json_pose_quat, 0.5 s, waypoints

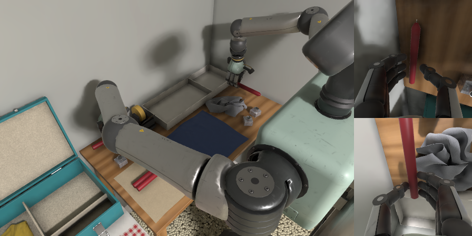R 565 -478 95, -1 -16 -99, 1 99 -16, 17, tips 0 -17 145, 23 17 146, 0 18 146, -23 18 147. L 773 177 56, 34 -1 -94, -94 8 -34, 28, tips 0 23 145, 23 -22 147, 0 -22 146, -23 -22 146. Base. Camera -5 495 886, 53 -50 -69, -70 -71 -3
{"right": {"position": [0.565, -0.478, 0.095], "rotation": [0.006, -0.006, -0.997, 0.079], "gripper": 0.017, "thumb": [0.000, -0.017, 0.145], "index": [0.023, 0.017, 0.146], "middle": [0.000, 0.018, 0.146], "ring": [-0.023, 0.018, 0.147]}, "left": {"position": [0.773, 0.177, 0.056], "rotation": [0.123, -0.668, 0.724, -0.119], "gripper": 0.028, "thumb": [0.000, 0.023, 0.145], "index": [0.023, -0.022, 0.147], "middle": [0.000, -0.022, 0.146], "ring": [-0.023, -0.022, 0.146]}, "base": [0.000, 0.000, 0.000]}

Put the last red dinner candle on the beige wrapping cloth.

{"right": {"gripper": 0.003, "thumb": [0.000, -0.004, 0.139], "index": [0.023, 0.008, 0.143], "middle": [0.000, 0.009, 0.143], "ring": [-0.023, 0.011, 0.144]}, "left": {"position": [0.783, 0.176, 0.023], "rotation": [0.117, -0.669, 0.725, -0.113], "ring": [-0.023, -0.022, 0.147]}}
